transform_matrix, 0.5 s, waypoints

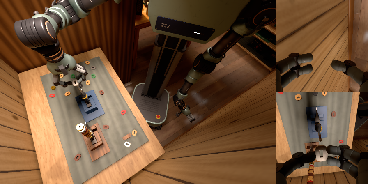R 406 -382 1062, 0 12 -99, -70 70 9, 18, tips 0 -20 129, 12 16 131, -12 16 131. L 201 331 554, 18 71 -69, -77 -33 -54, 33, tips 0 26 130, 12 -24 131, -12 -24 131. Base. Camera 646 -92 1547, -49 -4 -87, -24 97 9
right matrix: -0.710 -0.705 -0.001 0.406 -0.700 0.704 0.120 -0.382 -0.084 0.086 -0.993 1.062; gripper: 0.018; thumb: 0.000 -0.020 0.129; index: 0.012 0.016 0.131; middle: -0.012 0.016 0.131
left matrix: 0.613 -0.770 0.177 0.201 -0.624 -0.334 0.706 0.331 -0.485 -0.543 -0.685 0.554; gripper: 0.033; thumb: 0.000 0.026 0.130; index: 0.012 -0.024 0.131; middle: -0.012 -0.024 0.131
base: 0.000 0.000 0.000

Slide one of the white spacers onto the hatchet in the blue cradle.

right matrix: -0.671 -0.742 -0.008 0.392 -0.736 0.663 0.137 -0.394 -0.096 0.098 -0.991 1.047; gripper: 0.003; thumb: 0.000 -0.014 0.126; index: 0.012 0.011 0.129; middle: -0.012 0.011 0.128
left gripper: 0.032; thumb: 0.000 0.025 0.129
